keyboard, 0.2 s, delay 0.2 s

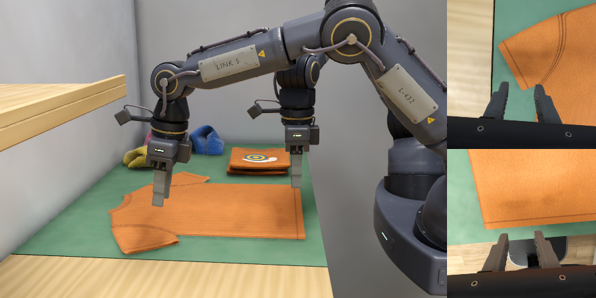R 147 311 946, 1 100 0, 12 0 99, 35. L -126 310 854, -16 99 2, 12 0 99, 35. Base. Camera 1192, 0 25 97, 100 2 0

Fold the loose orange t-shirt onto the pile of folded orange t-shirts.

R> a2 f32 s18 L> a9 f31 s2
